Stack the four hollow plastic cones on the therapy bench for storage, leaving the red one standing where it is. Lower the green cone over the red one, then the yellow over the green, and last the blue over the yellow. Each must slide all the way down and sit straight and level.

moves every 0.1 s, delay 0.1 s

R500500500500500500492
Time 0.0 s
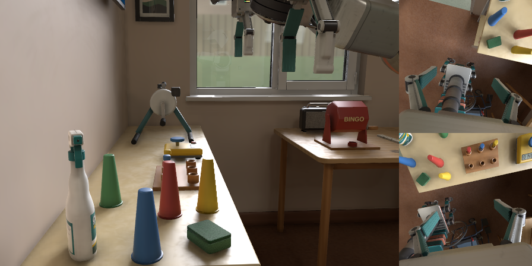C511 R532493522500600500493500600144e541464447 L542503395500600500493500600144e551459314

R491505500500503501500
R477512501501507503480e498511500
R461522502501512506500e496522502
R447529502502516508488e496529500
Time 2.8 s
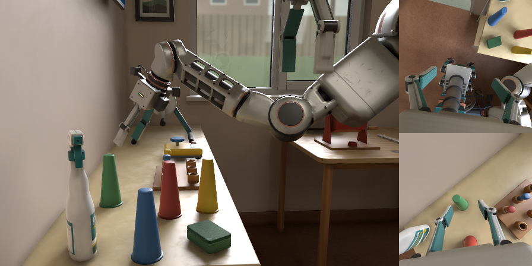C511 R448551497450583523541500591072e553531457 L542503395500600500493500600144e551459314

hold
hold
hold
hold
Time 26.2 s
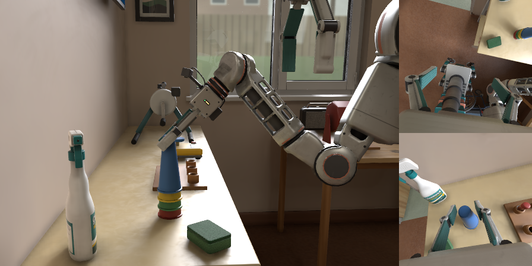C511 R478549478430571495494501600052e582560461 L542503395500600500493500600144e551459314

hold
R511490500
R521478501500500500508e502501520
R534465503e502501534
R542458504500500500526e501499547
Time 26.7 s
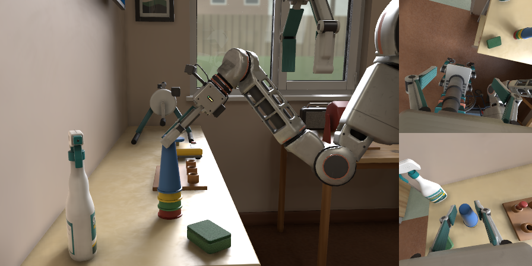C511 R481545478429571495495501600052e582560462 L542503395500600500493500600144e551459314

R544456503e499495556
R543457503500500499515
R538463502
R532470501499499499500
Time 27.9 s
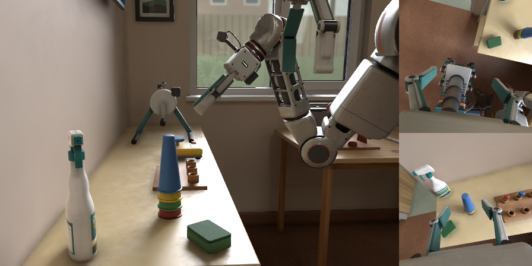C511 R501526480430571495494502600089e582556491 L542503395500600500493500600144e551459314

hold
hold
hold
hold
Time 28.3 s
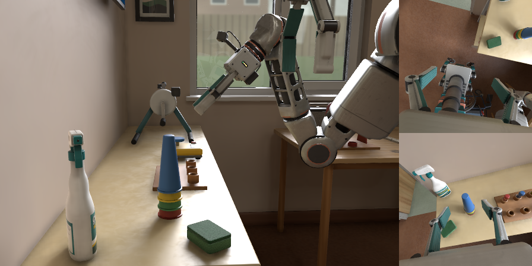C511 R501526480430571495494502600089e582556491 L542503395500600500493500600144e551459314

hold
hold
hold
hold
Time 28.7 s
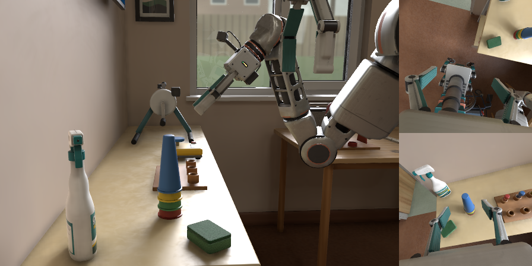C511 R501526480430571495494502600089e582556491 L542503395500600500493500600144e551459314

done
